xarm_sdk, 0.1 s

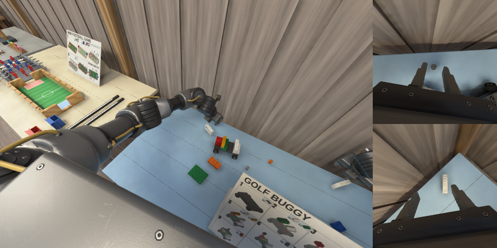R 599 -479 118, 37 -33 -87, -66 -75 0, 74. L 713 103 54, 45 -22 -87, -44 -90 0, 36. Base. Camera 120 30 718, 58 25 -78, 40 -92 0
right.set_servo_cartesian([598.5, -478.8, 118.3, -179.9, -29.7, -41.3])
right.set_gripper_position(571)
left.set_servo_cartesian([713.0, 103.1, 53.7, 179.9, -30.0, -26.2])
left.set_gripper_position(277)
base.move(0.0, 0.0, 0.0)

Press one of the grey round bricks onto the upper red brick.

right.set_servo_cartesian([598.2, -506.9, 112.4, -180.0, -30.0, -49.3])
left.set_servo_cartesian([713.2, 103.5, 53.6, 179.9, -30.0, -26.1])
